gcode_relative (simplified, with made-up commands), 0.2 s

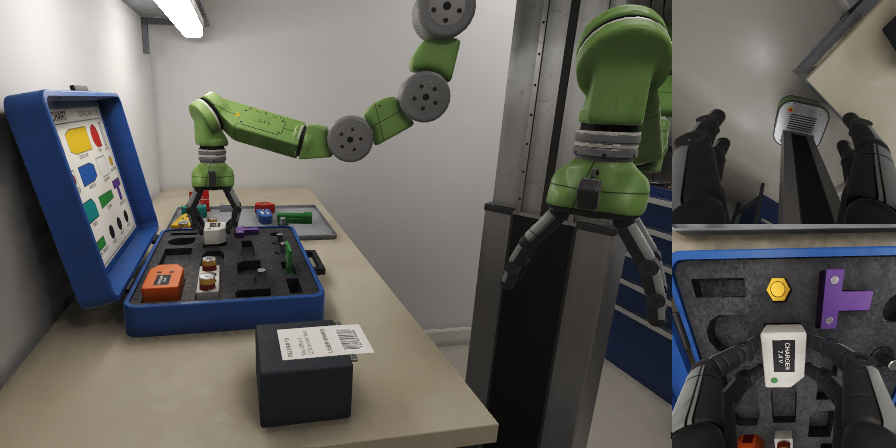R 415 -541 938, 0 0 -100, -87 50 0, 42, tips 19 -29 146, 18 29 146, -18 29 147, -18 -29 146. L 370 229 1026, 0 0 -100, 19 -98 0, 126, tips 18 74 147, 18 -74 147, -18 -74 147, -18 74 147. Base. Camera 907 395 1225, -66 -71 -26, -74 68 3

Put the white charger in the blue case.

T1 G91 G1 X-0.2 Y0.2 Z-1.8 A0.0 B0.0 C0.0 S27.5
